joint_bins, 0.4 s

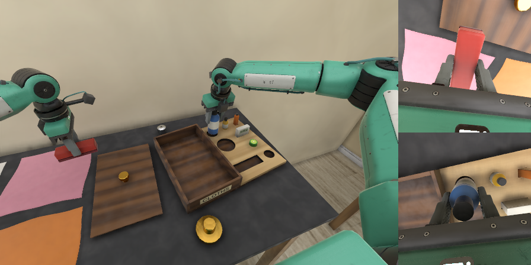R joints 104 49 -107 96 -89 73 -139, 665 -288 102, 21 3 -98, 10 -99 -1, 44. L joints 96 38 -91 91 94 -92 -32, 642 194 127, 1 -1 -100, -100 -9 -1, 35. Torso joints 527. Base. Head -20 40. Camera 136 -30 527, 71 -26 -65, -35 -94 0

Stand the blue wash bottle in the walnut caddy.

126 128 128 128 127 126 128 97 128 128 128 128 128 128 128 71 128 128 128 128 128 128
